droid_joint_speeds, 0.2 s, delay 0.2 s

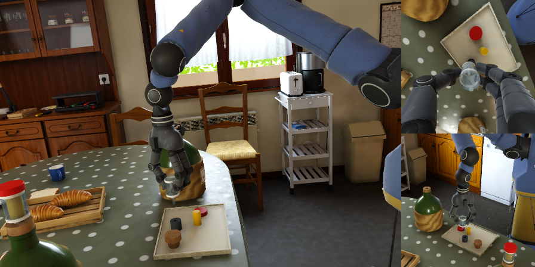R joints -34 134 23 115 -57 23 23, 671 -438 141, 0 0 -100, -52 86 0, 26, tips 0 -24 176, 15 24 177, -15 24 177. Torso joints 536. Camera 872 447 518, -32 -91 -25, -93 35 -10

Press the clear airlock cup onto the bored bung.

[0.41, -0.07, -0.19, -0.08, -0.24, 0.24, -0.32, 0.93, 0.000, 0.008, -0.005, 0.000, -0.008, -0.003, 0.000, -0.005, 0.000, 0.000]
